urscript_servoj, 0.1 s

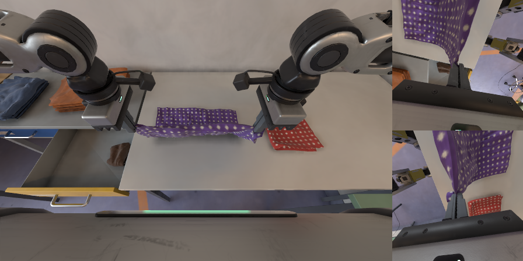R joints 100 53 -98 135 93 -86 -9, 313 -168 1026, 3 0 -100, 100 1 3, 2. L joints 107 54 -105 136 94 -82 -10, 312 174 1026, 4 -1 -100, -100 -1 -4, 2. Torso joints 466. Base. Head 0 57. Camera 110 0 1326, 54 0 -84, 0 -100 0
servoj([1.7524, 0.9297, -1.7046, 2.3505, 1.6251, -1.4951, -0.1639]) # right
rq_move(251) # right
servoj([1.8713, 0.9492, -1.8328, 2.3658, 1.6452, -1.4230, -0.1743]) # left
rq_move(251) # left
set_torso([0.466])
set_base([0.000, 0.000, 0.0000])
set_head([0.0005, 1.0014])

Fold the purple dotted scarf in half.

servoj([1.8218, 0.9192, -1.6856, 2.3101, 1.7053, -1.5233, -0.1956]) # right
rq_move(253) # right
servoj([1.9144, 0.9454, -1.7904, 2.3223, 1.7237, -1.4671, -0.2161]) # left
rq_move(255) # left
set_base([0.000, 0.000, 0.0002])
